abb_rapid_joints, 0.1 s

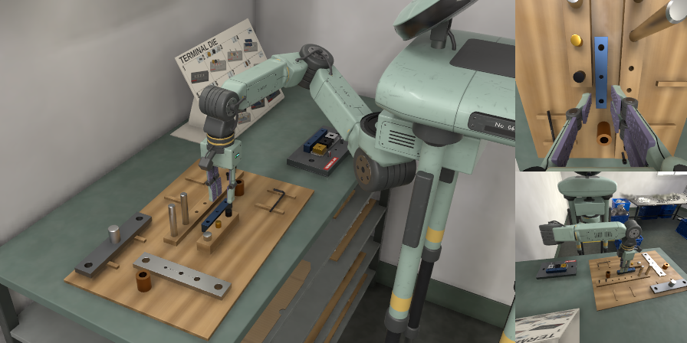R joints 39 107 -76 123 -68 93 -8, 567 165 918, 0 -1 -100, 100 8 0, 30. Torso joints 604. Base. Camera -77 1091 1707, 43 -72 -54, -86 -51 1
MoveAbsJ [39.2,107.3,-75.6,123.1,-67.6,92.6,-7.9], vmax, fine, tool0;
g_MoveTo 30.0;
Set_torso [603.9];
Set_base [0.0,0.0,0.0];

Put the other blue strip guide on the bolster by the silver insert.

MoveAbsJ [39.4,106.9,-76.1,123.6,-68.5,91.8,-7.7], vmax, fine, tool0;
Set_base [-0.2,-0.1,0.0];
